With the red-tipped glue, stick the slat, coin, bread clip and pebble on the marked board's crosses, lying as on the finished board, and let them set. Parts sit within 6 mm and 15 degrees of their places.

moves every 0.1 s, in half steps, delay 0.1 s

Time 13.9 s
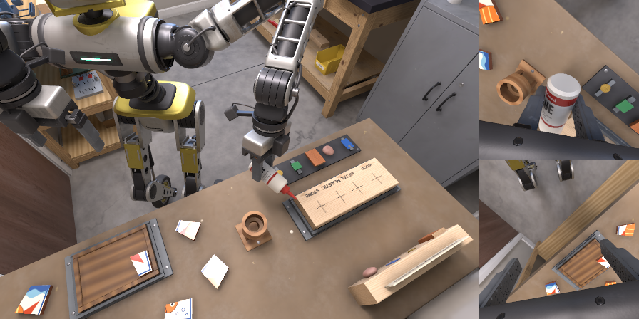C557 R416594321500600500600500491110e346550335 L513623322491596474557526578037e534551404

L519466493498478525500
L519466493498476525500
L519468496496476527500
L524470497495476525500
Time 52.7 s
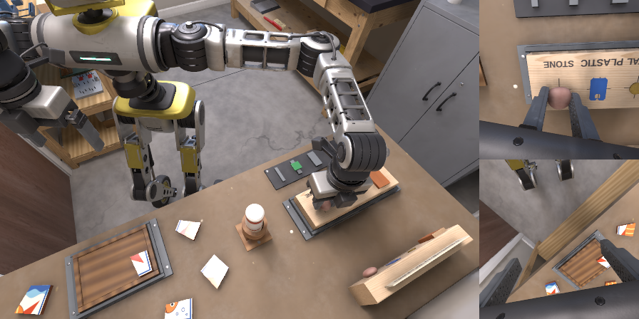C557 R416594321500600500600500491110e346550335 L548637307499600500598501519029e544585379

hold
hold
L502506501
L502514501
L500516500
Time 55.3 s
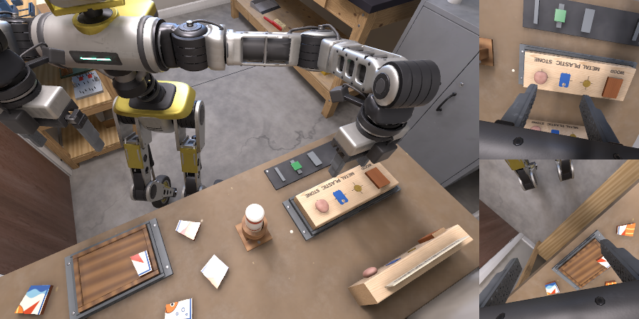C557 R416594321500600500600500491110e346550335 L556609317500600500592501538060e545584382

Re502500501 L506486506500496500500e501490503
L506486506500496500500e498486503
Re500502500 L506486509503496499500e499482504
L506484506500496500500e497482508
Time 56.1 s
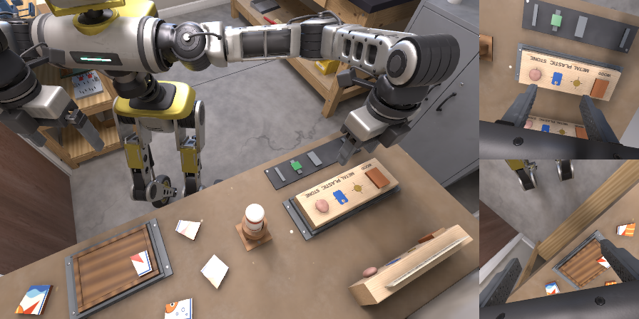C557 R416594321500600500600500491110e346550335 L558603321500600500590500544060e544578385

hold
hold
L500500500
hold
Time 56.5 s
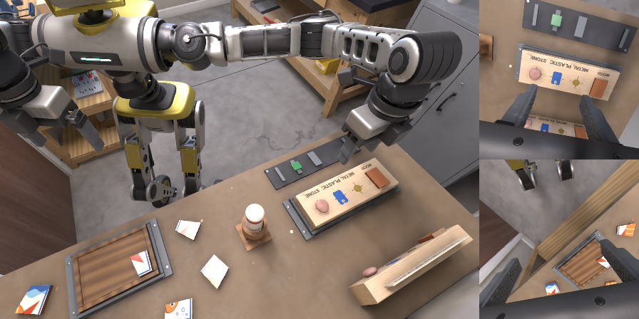C557 R416594321500600500600500491110e346550335 L558603321500600500590500545060e544578385

hold
hold
hold
hold
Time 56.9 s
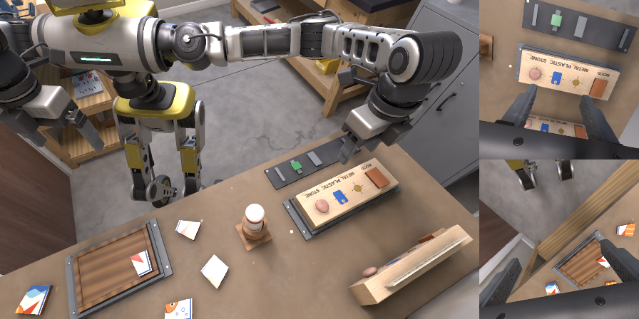C557 R416594321500600500600500491110e346550335 L558603321500600500590500545060e544578384

hold
hold
hold
hold
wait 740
done
